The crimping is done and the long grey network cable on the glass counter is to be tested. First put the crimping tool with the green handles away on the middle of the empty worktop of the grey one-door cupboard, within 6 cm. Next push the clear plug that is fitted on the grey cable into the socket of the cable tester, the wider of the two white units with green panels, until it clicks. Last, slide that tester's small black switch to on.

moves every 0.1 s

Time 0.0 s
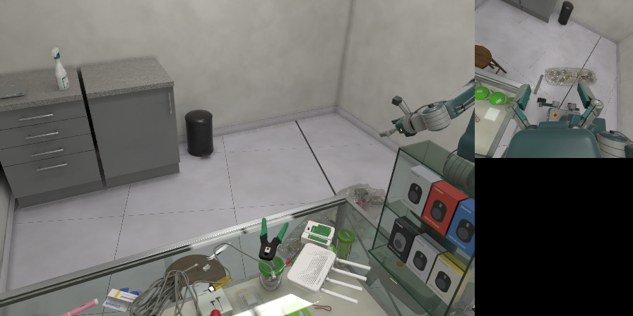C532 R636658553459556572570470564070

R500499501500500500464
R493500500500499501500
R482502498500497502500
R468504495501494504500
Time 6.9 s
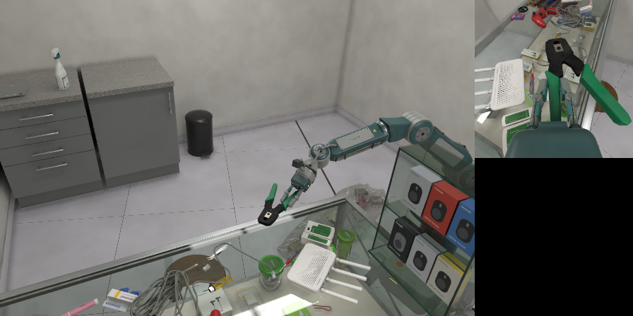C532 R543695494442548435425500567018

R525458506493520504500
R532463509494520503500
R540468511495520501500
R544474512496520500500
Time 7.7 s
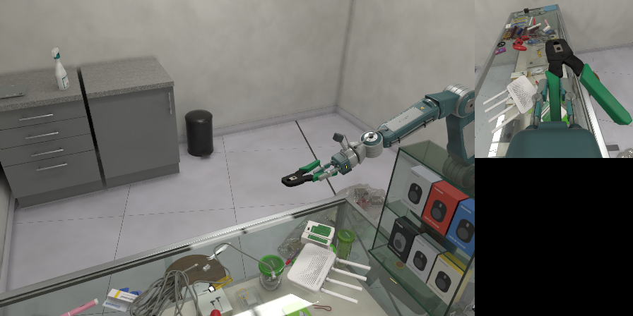C532 R568673501414538467467507594018

R512495504500504499500
R513495504500503499500
R512494504500503500500
R512496504500504500500
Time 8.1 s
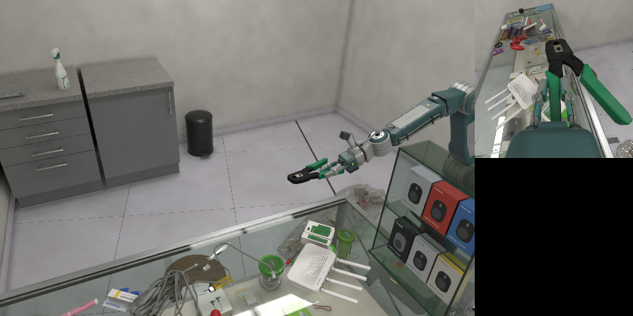C532 R573672502413539471472508596018

R513495504500505500500
R528496509500508498500
R546498514500512496500
R556500517501513495500
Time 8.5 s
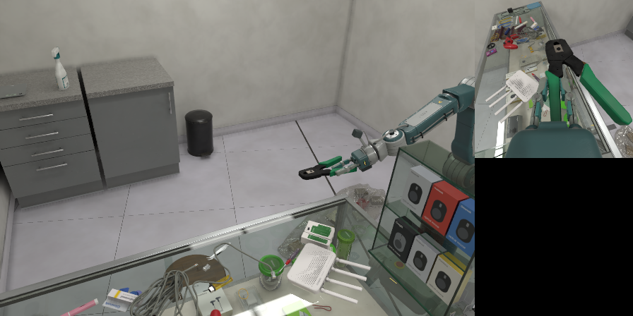C532 R586672506411542484486508599018

R557504518502513494500
R556507519503512494500
R555509519503511493500
R551510518503509493500
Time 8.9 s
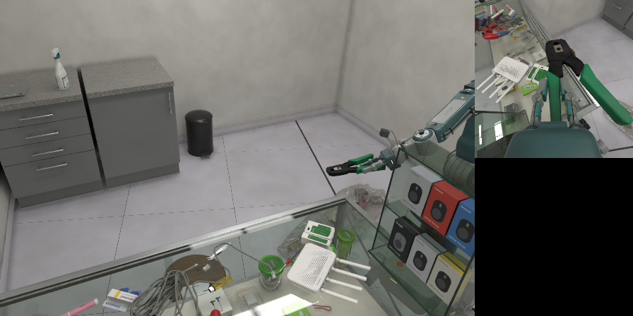C532 R608675513413550500503506600018

R546510517503508494500
R535507514503506495500
R523504510502504496500
R512502506
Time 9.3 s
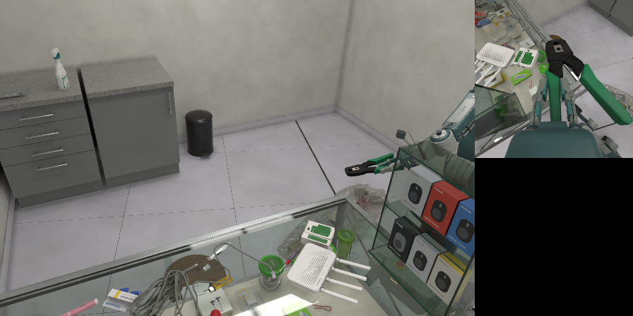C532 R627679520419557512515501599018

hold
hold
hold
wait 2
R499498502
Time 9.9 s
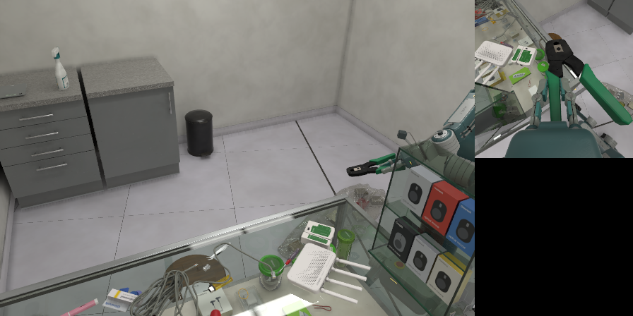C532 R628680520419558512515501599018

R499498502501500501500
R500498501
hold
R501498501500500500500
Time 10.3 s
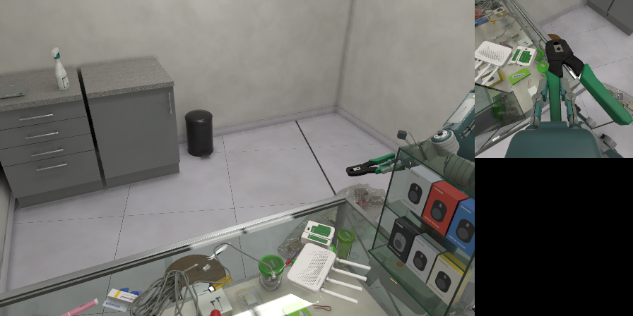C532 R628680520419557512515500599018

B499499498
B493496492
R500498502 B483492481
B473487470
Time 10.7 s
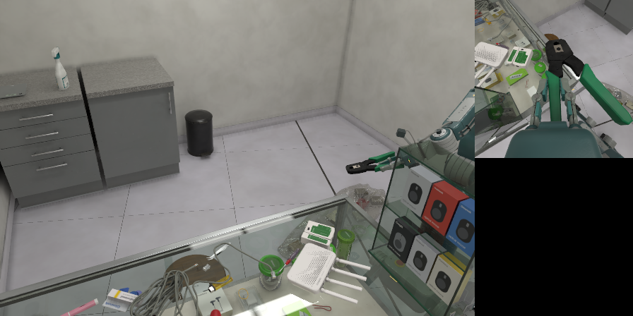C532 R628680524419558514517500599018

B465482460
B458479452
B451477444
B445475438
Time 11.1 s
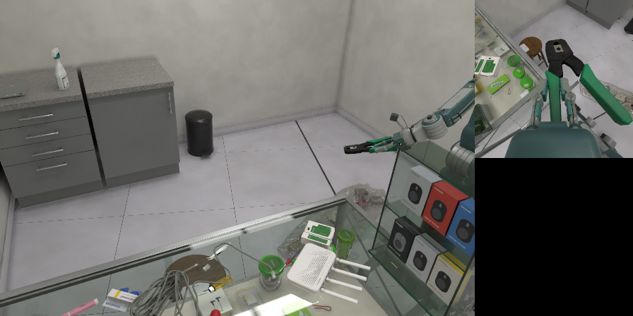C532 R634680559423558526532500595018

B442474435
B441473433
B441474433
B443474434
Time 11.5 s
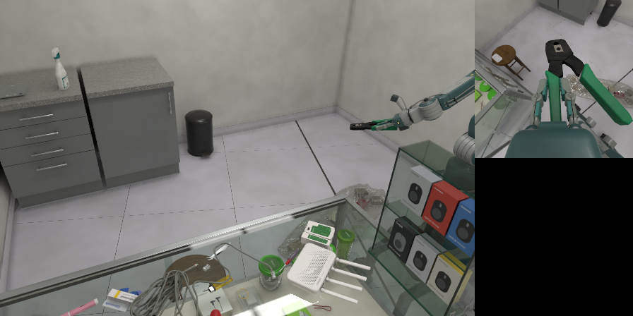C532 R651680603429558541550500586018

B446475438
B452477444
B458480452
B466484460
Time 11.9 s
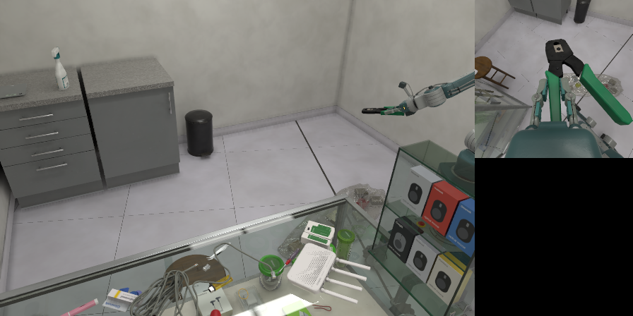C532 R672680637438558553565500576018

B474488470
B484492481
B493496491
B498495494
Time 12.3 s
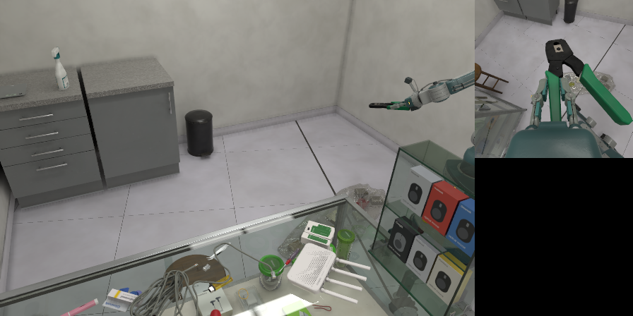C532 R681680648441558557570500572018

B496488488
B490477477
B484467467
B481460458
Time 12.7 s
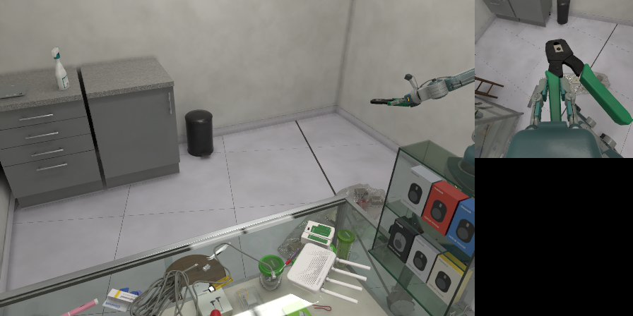C532 R687680662445557561574500567018

B478454450
B474450443
B471446439
B470444436
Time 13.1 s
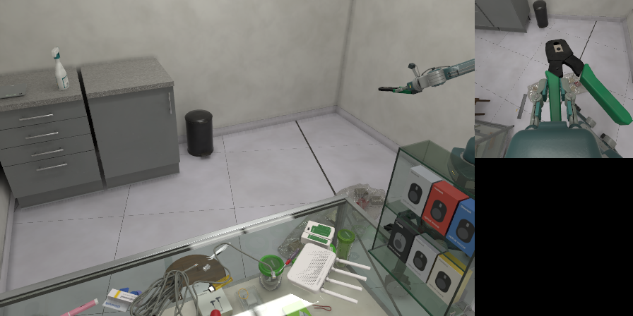C532 R705680697455558568583500555018

B470442434
B470442434
B470444437
B472447440
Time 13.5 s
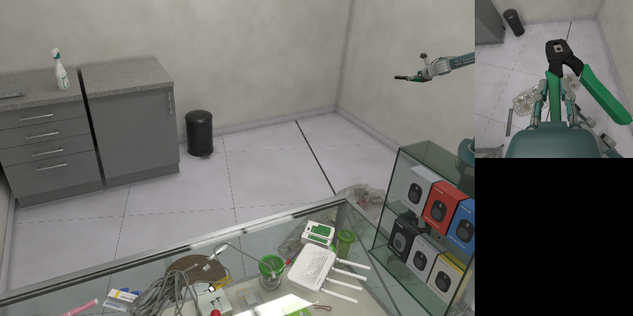C532 R741680742471558576594500535018

B475452445
B479458452
B483465461
B487473469
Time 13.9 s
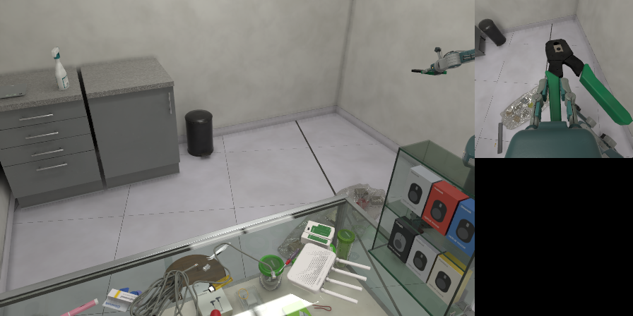C532 R770680768483558580598500521018

B491481479
B496490490
B500495495
B504490491
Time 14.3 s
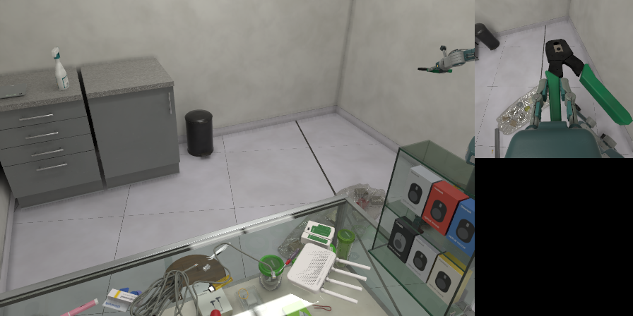C532 R779680774486558581599500517018

B508479482
B512467473
B515458466
B517451459
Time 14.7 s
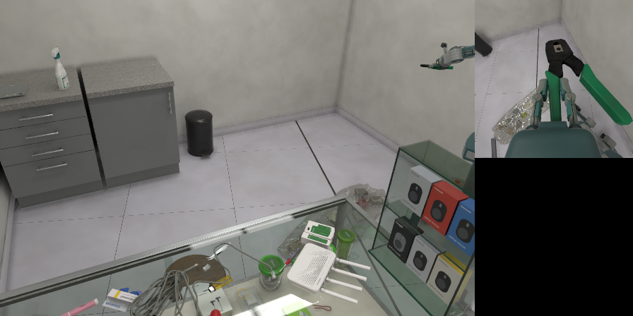C532 R789680792493557582600500509018

B518445453
B519442449
B520440448
B520440447
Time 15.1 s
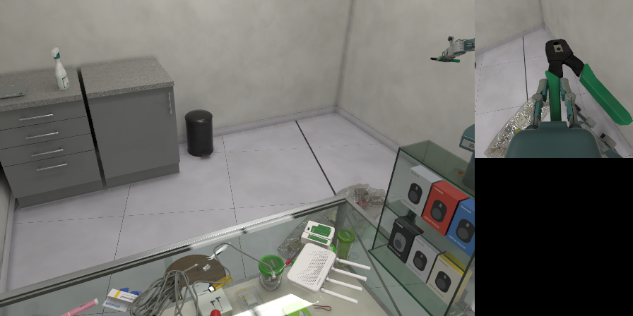C532 R817680826505558582600500494018

B520441448
B519443451
B517448455
B515455460
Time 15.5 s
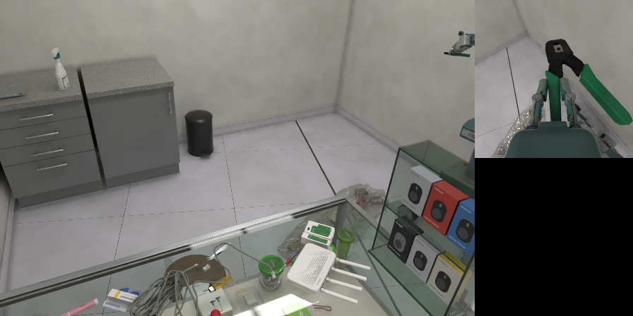C532 R848680855517558580598500479018

B513464467
B510473475
B506482485
B503492494
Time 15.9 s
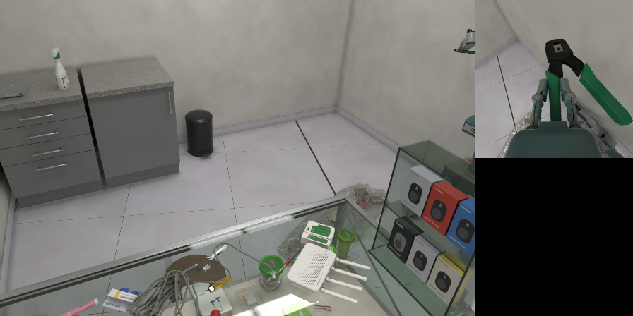C532 R867680868524558578596500471018

hold
hold
hold
hold
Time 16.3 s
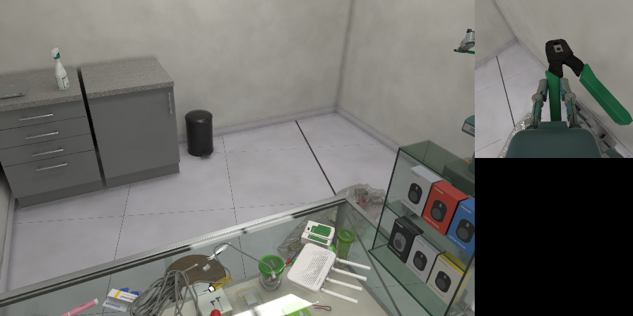C532 R866680868524557578596500471018

hold
R501498499 B503500500
B514499499
B529496498
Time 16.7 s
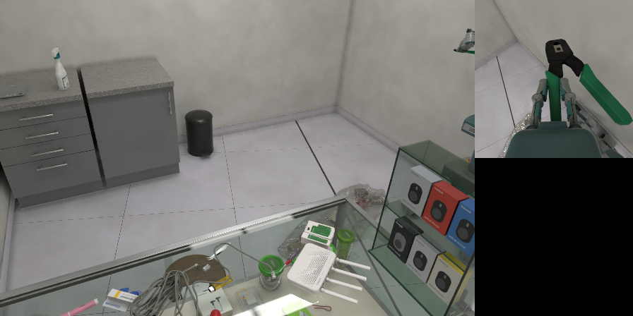C532 R866680869524557578596500471018

B543493498
B551492497
B552492497
B548492497
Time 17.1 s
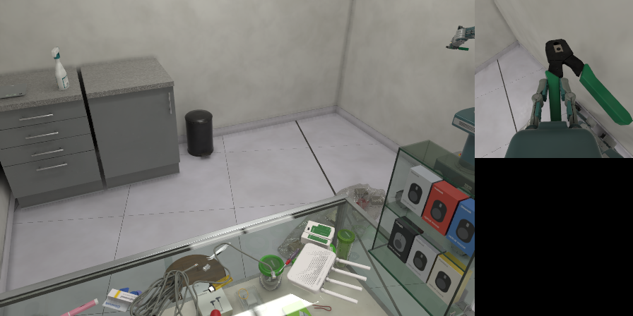C532 R862680888525558578595500470018

B538494498
B524496499
B510499499
R500497498 B504501500
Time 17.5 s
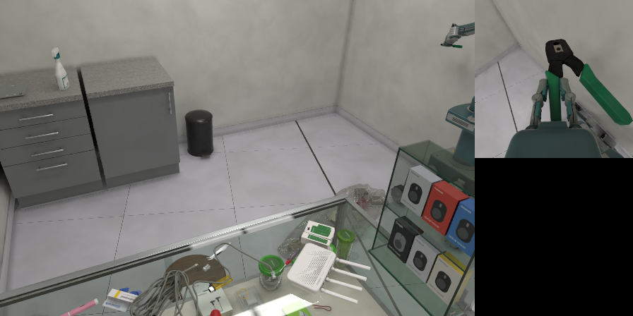C532 R859680903525558578595500469018

B508501500
B516500500
B523499500
B529499500
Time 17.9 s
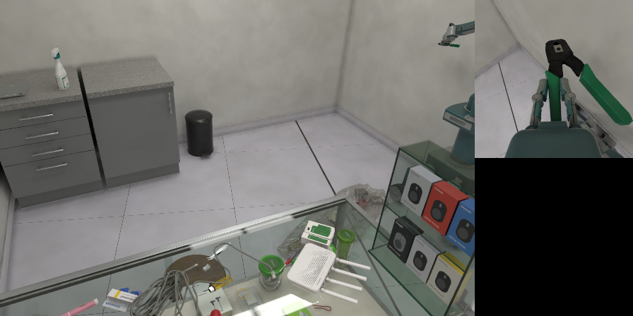C532 R856680909525557578595500469018

B535500500
B541500500
B546500500
B550500500
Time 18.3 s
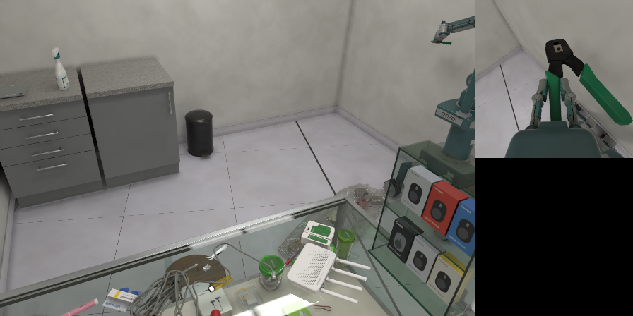C532 R849680925525558578595500469018

B554500499
B559500499
B562500500
B565500500
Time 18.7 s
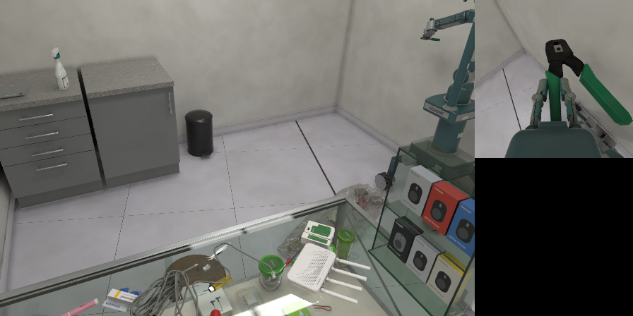C532 R839680949525558578595500469018

B568500500
B570500500
B571500500
B571500500
